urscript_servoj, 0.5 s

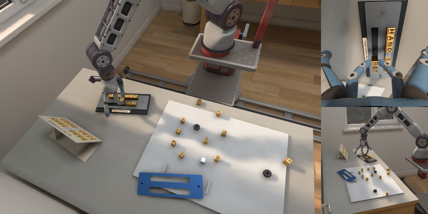R joints 35 41 95 0 45 128, 785 -342 71, 0 0 -100, -96 -29 0, 126, tips 18 -98 131, 18 104 128, -18 15 149, -18 -14 149. Torso joints 386. Camera 1184 108 758, -50 -29 -82, -39 92 -8
servoj([0.6072, 0.7106, 1.6504, 0.0047, 0.7777, 2.2403])
rq_move(0)
set_thumb([0.018, -0.098, 0.131])
set_index([0.018, 0.104, 0.128])
set_middle([-0.018, 0.015, 0.149])
set_ring([-0.018, -0.014, 0.149])
set_torso([0.386])

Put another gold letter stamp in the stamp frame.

servoj([0.6046, 0.7258, 1.6531, -0.0134, 0.7589, 2.2594])
set_index([0.018, 0.104, 0.129])
set_middle([-0.018, 0.004, 0.145])
set_ring([-0.018, -0.003, 0.145])
